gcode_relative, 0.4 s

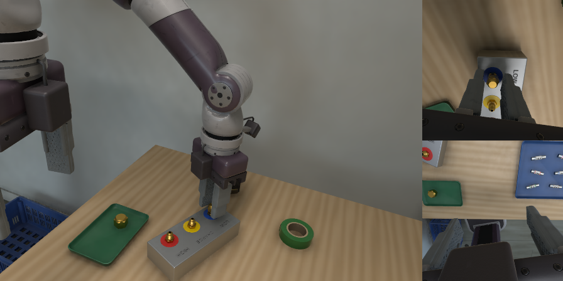R 427 -155 224, 0 0 -100, 0 -100 0, 94. L 595 72 59, 0 0 -100, 72 -70 0, 26. Camera 629 -383 434, -10 88 -47, 98 16 10

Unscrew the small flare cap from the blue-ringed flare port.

T2 G91 G1 X-0.7 Y-0.1 Z-0.4 A0.0 B0.2 C-6.3 S0.4
